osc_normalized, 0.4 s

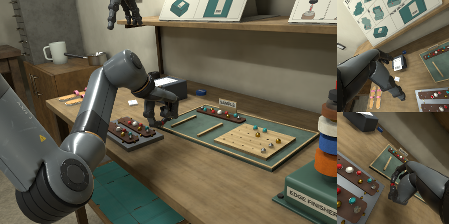R 532 -274 49, 3 -1 -100, 96 -28 3, 1, tips 17 33 107, 25 56 109, 6 45 64, -14 43 57. L 618 -94 323, 0 0 -100, -100 0 0, 96, tips 17 13 122, 29 -106 123, 6 -107 125, -18 -107 121. Camera -114 -773 392, 75 56 -35, 57 -82 -8

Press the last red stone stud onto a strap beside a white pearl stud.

[-0.148, 0.583, 0.003, 0.002, -0.021, -0.040, 1.00, 0.000, 0.000, 0.000, 0.000, 0.000, 0.000, 0.000, 0.000, 0.000, 0.000, 0.000, 0.000, 0.000, 0.002, 0.000, 0.000, 0.000, 0.000, -1.00, 0.000, 0.000, 0.000, 0.000, 0.000, 0.000, 0.000, 0.000, 0.000, 0.000, 0.000, 0.000]
